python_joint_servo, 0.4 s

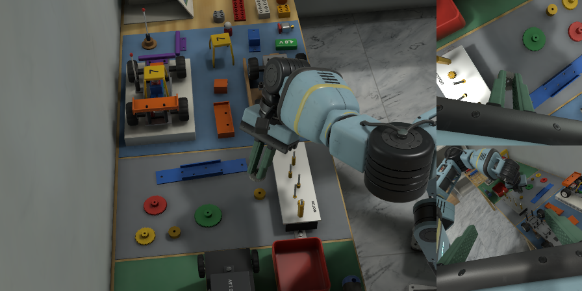R joints 107 30 -30 123 -82 80 16, 409 -38 1157, 15 87 -48, 97 -22 -10, 110. L joints -41 125 67 111 -108 91 121, 531 369 867, 20 41 -89, 90 -43 1, 12. Torso joints 331. Base. Camera 373 1171 1887, 18 -63 -75, -97 -23 -5
right.servo_j([1.876, 0.529, -0.520, 2.142, -1.428, 1.399, 0.282])
right.gripper.move(0.110)
left.servo_j([-0.713, 2.185, 1.162, 1.935, -1.887, 1.584, 2.104])
left.gripper.move(0.012)
torso.move(0.331)
base.move(0.000, 0.000, 0.000)

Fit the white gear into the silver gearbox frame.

right.servo_j([1.874, 0.529, -0.521, 2.141, -1.429, 1.399, 0.281])
left.servo_j([-0.605, 2.037, 1.145, 2.164, -1.826, 1.714, 2.251])
left.gripper.move(0.000)
